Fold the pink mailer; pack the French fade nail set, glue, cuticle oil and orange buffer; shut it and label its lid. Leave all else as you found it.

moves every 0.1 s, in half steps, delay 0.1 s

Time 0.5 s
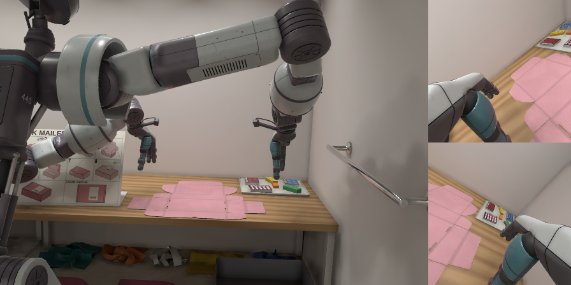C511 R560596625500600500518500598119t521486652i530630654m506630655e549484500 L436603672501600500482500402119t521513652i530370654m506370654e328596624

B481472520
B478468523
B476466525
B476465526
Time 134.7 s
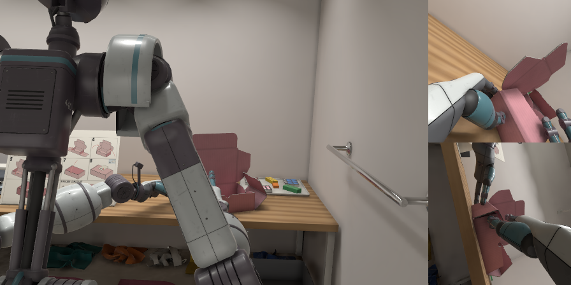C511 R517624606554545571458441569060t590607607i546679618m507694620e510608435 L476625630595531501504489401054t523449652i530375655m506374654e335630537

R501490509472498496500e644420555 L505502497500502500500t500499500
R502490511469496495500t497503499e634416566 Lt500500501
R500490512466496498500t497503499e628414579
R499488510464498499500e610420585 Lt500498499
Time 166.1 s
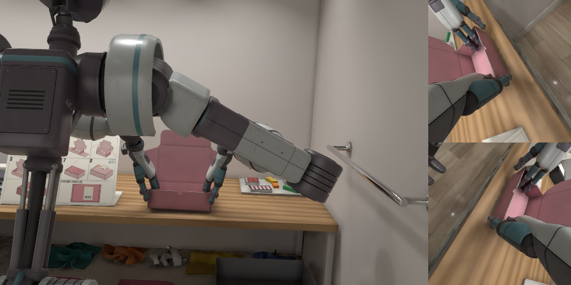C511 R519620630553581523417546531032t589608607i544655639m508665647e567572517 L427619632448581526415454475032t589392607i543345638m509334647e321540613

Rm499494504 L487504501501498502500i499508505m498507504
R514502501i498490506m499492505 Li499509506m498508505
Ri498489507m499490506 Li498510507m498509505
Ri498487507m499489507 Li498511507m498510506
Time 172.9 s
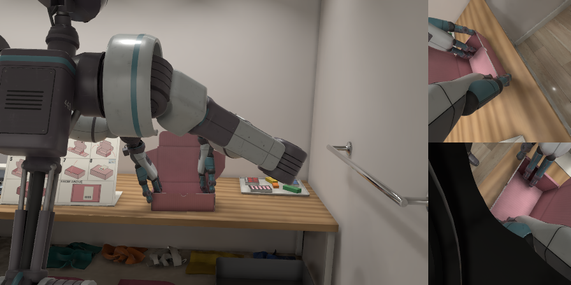C511 R515612647577563511437577505033t593604608i542652640m507663648e552572554 L430623633451585522413456475029t589392607i542349640m508336648e322543613

R509502506500504496500t488510496i501495502 L502496492505490511500
R504498495500504496500t488509497m499493504 L500494484504492507500m500505502
R501498483501506495500t490507498m500493504 L496494474503494505500i500507504m500503502
R500498465t503497502m500494503 L491498463500498504500i500506503m499502502
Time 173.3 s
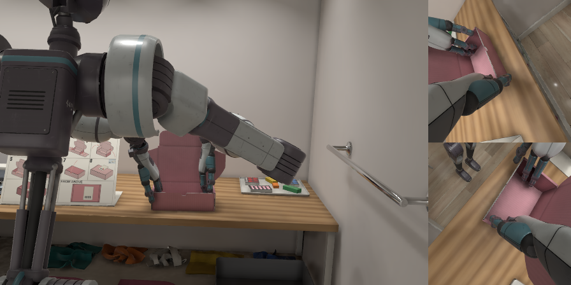C511 R515612648575565508434575502022t583614604i542651640m507662649e552572556 L431621631447582522417455468027t589392607i543350642m510340649e326543614

R498500454501504495500t507493503i500497502 L487502456
R498502450t507493503 L486504454499502503500i500505503m498502501e493498497
R497502457i500498502 L487504459i500505503
R500502474 L490504476i500505502m498502501
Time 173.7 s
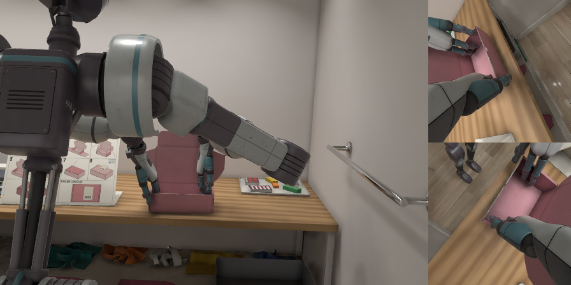C511 R514612639576565507435576504027t587609606i543650641m508662649e554571551 L429621623446581522417454467027t589392607i543350642m510339650e325543613

Li500505502m498502501
Lm498502501
Rm499495503 Li500504502m497502501
hold
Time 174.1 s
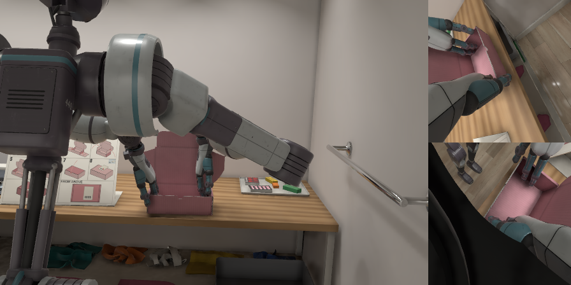C511 R513612636576564507435576504028t588608607i543651641m508662649e556571549 L429621620446581523417454467028t589392607i542349641m509338649e324543613

Ri499498501 Li501504502m498502501
R504502500501502497500 L497504499
R504502502499506505500 L507502503
R504500502497508514500 L519496507499502503500
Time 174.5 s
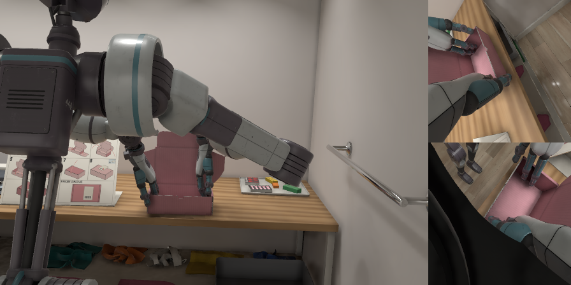C511 R513612636576564507435576504028t588608607i543651641m507662649e556571549 L429621620446581522417454467028t589392607i542349641m508338649e325543613

R506494499500508519500i500500501m500496502 L521482508i501503502
R505486490508506521500i500502499 L520468506m501499499
R507472477520502521500m501503498 L511452503i500497498m501498499
R510460463529500520500m501505497 L503438498i499496498e500464507
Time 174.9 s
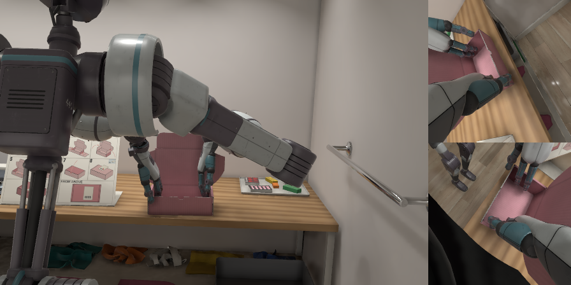C511 R514611636567574504426567508026t588608607i543650642m507657652e558570545 L432617622445580523418453468025t589392607i543353643m507340650e328541614

R512454458533500520500 L501430497e495458508
R513458459531502521500 L498430497499500498500e493460504
R519468470524508523500 L493444488496502493500e476476498
R526476482515514524500 L486458478493504488500e459490490
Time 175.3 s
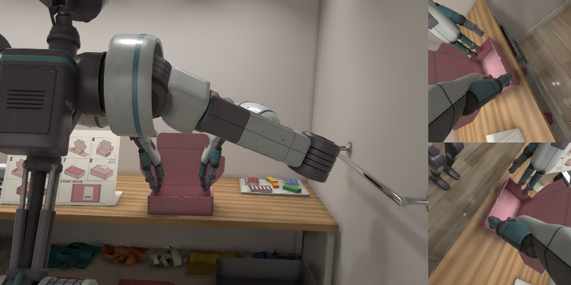C511 R515602629556580520418552522029t588608607i542651641m508662649e570560526 L433603621446581523417453469028t589392607i543349641m507338649e328533616

R532488495505520527500 L480478463490506483500e442508482
R535492504501524528500 L477486458489506478500e429514476
R535500504496526528500 L475494455487506475500
R538500505495526526500 L475494455485506476500
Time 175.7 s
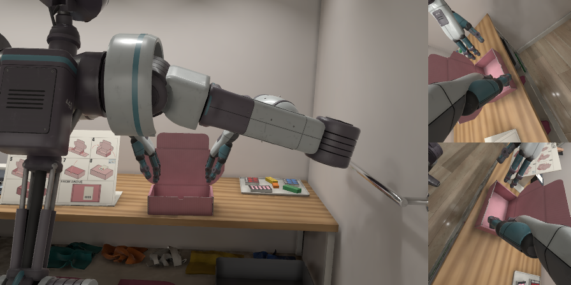C511 R521599627543588518414535536029t588608607i542651641m508662649e576549514 L430597615457588520411463475028t589392607i543349641m507338649e316533612

R540498504497526525500 L477492455486506478500
R539500502497526525500 L477494455486508478500
R539500502495526526500 L476494454486508478500
R539500502495524526500 L475494455485506476500
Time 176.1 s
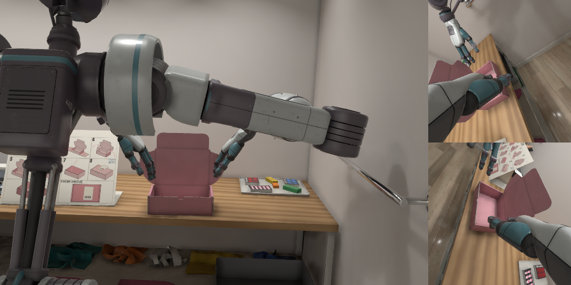C511 R528599627527596508417519552029t588608607i542651641m508662649e579541508 L425595605474596513404477483028t589392607i543349641m507338649e301539605

R537500503497524525500 L476494456485506476500
R537500503497526525500 L475496459488506477500e431514448
R534500502497524523500 L479496461490506480500
R527500502497518518500 L483498468491506485500
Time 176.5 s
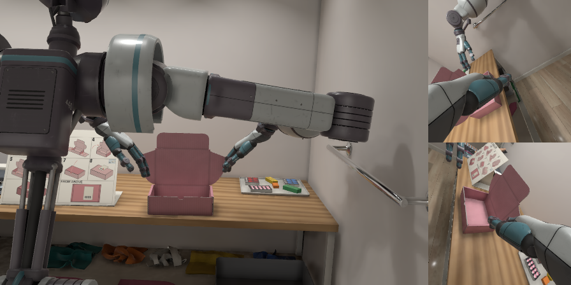C511 R535599627509600502425505566029t588608607i542651641m508662649e581531503 L421594595492600505401492489028t589392607i543349641m507338649e286543594

R515502502499510510500 L491498482492504491500
hold
R503502501500500500500
hold
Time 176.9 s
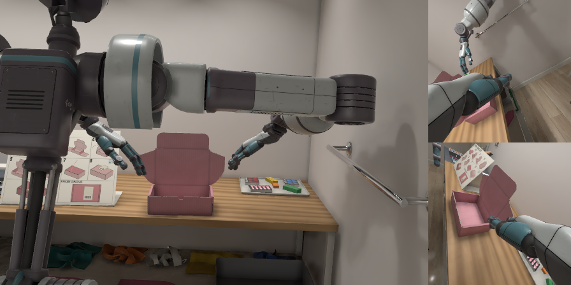C511 R539599627500600500431500573029t588608607i542651641m508662649e581522503 L419593590500600500400500492028t589392607i543349641m507338649e279544589

hold
hold
hold
hold
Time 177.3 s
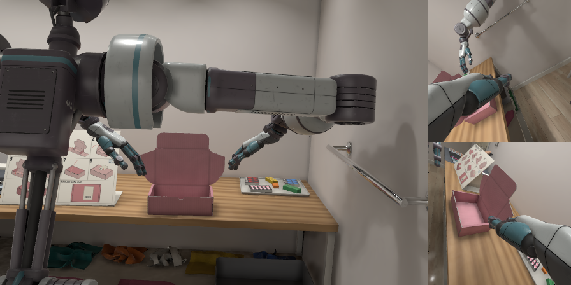C511 R539599627500600500431500573029t588608607i542651641m508662649e581522503 L419593590499600500400499492028t589392607i543349641m507338649e279544589

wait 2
Rt502497502i500499501
Rt507473518i496494504m499495502
Rt492433540i491487509m499485505
Rt453401544i489481511m498477506
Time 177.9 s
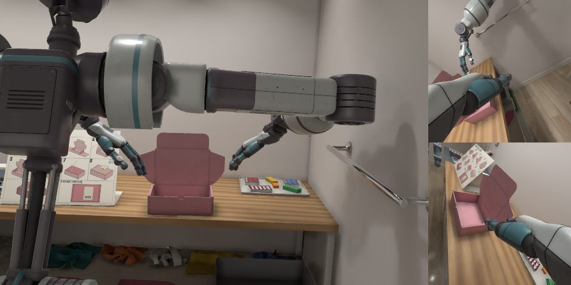C511 R539599627500600500431500573041t593592618i540648644m508658650e581522503 L419593590499600500400499492028t589392607i543349641m507338649e279544589

Rt436410526i492485508m498479504
Rt447449508i496490504m499486501
Rt475473496m500492499
Rt486489497
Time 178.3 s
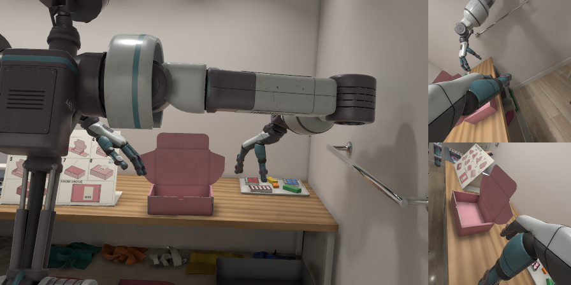C511 R539599627500600500431500572117t531495655i530630653m506633655e581522503 L419593590499600500400499492028t589392607i543349641m507338649e279544589

Rm500498500
hold
Lt505511508i498503502m500502501
Lt503547530i494509507m500510503
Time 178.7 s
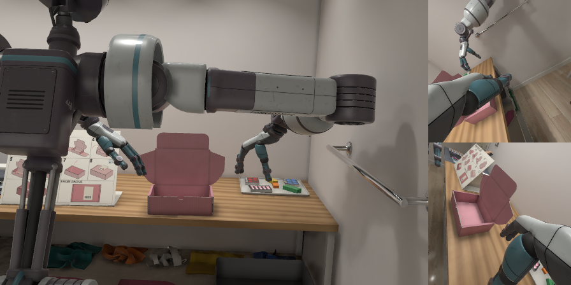C511 R539599627500600500431500573119t522487652i530629653m506630654e581522503 L419593590499600500400499492029t589393607i542349641m507338649e279544589

Lt475586545i490513509m499516505
Lt434601535i490517509m498525504
Lt435575515i494514506m499517503
Lt463536500i497508503m499513500
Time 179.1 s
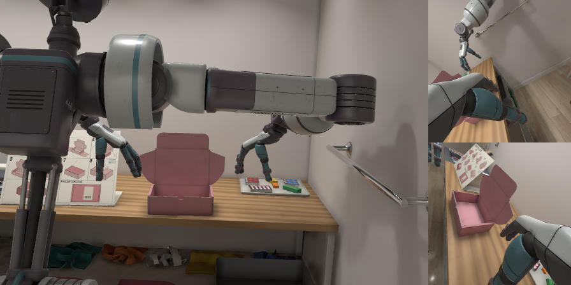C511 R539599627500600500431500573119t522487652i530629653m506630655e581522503 L419593590499600500400499492105t550488656i531365651m506361654e279544589

Lt490516496m500506500
Lt492506498
hold
hold
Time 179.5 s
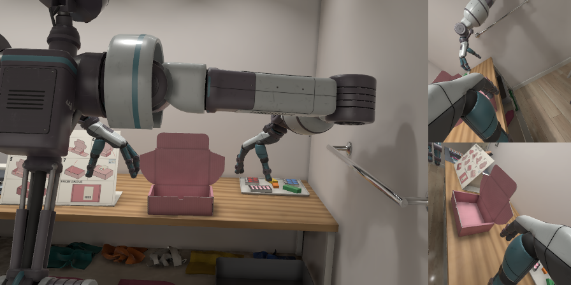C511 R539599627500600500431500573119t522487652i530629653m506630655e581522503 L419593590499600500400499492119t524513652i530370653m506369654e279544589

hold
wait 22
B504500500
B515500500
L499502503 B531500501
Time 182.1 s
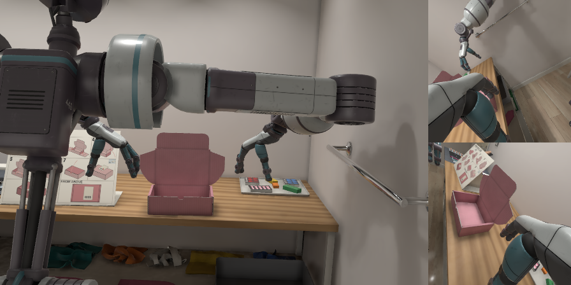C511 R539599628500600500431500573119t522487652i530629653m506630655e581522503 L419593591499600500400499492119t521513652i530370653m506370655e279544589

B544500501
B549500501
B545500500
B532500500
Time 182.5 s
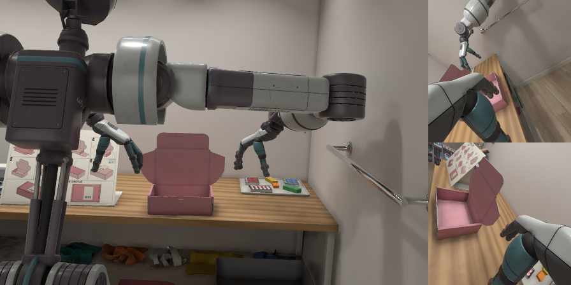C511 R539600647500600500431500572119t522487652i530629653m506630655e582522520 L419594610499600500400499492119t521513652i530370653m506370655e280544605

B514500500
hold
hold
hold
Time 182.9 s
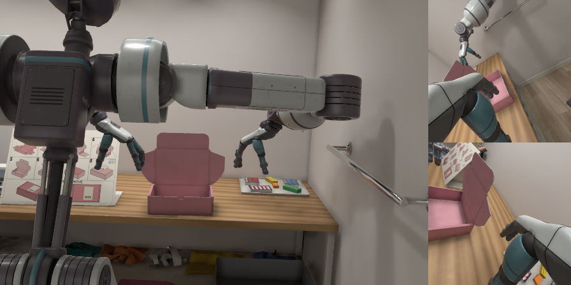C511 R539599652500600500431500572119t521487652i530629653m506630655e582522528 L419593615499600500400499492119t521513652i530370653m506370655e280544614

hold
hold
R501502502
hold
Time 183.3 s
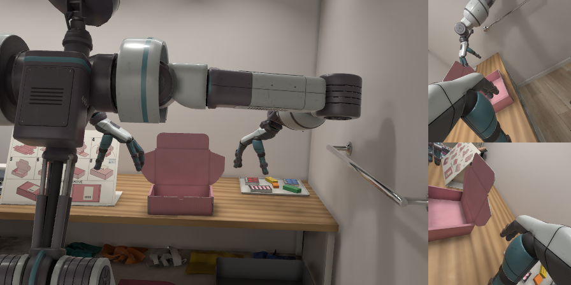C511 R539600653500600500431500572119t521487652i530629653m506630655e582522528 L419594616499600500400499492119t521513652i530370653m506370655e280544613

hold
hold
hold
hold
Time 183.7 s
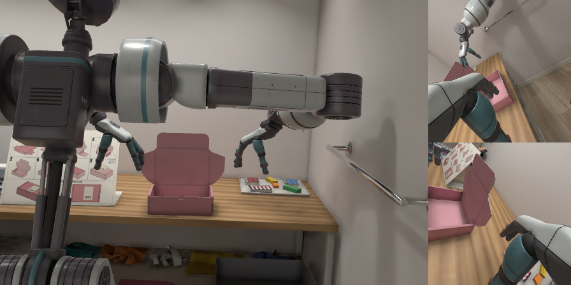C511 R539599652500600500431500572119t521487652i530629653m506630655e582522528 L419593615499600500400499492119t521513652i530370653m506370655e280544613

hold
hold
hold
hold
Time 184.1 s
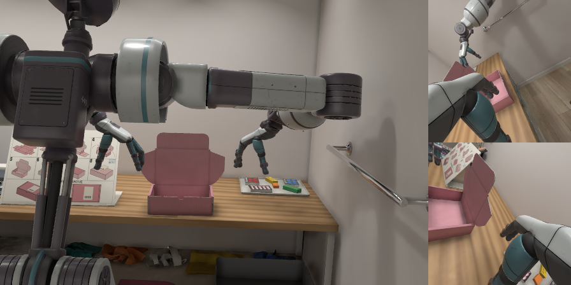C511 R539599652500600500431500572119t521487652i530629653m506630655e582522528 L419593615499600500400499492119t521513652i530370653m506370655e280544613

hold
hold
hold
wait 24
R506506517500508500500t500508501i500493501m500497500e496566500 Lt500497501i500508501m500504500
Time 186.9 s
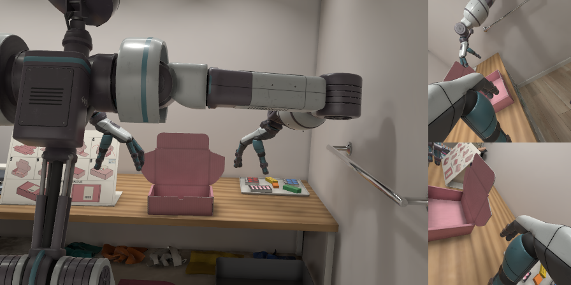C511 R539599652500600500431500572119t521487652i530629653m506630655e582522528 L419594615499600500400499492119t521513652i530370653m506370655e280544613

R513512537500516500500t500511501i500489501m500493500e489616505 Lt500494501i500511501m500507500
R517520551500522500500t500513501i500488501m500490500 Lt500491501i500512501m500510500
R522520566500528500500t500511500i500490500m500489500 Lt500490500i500510500m500510500
R521526574500532500500t500511500i500490500m500489500 Lt500490500i500510500m500510500
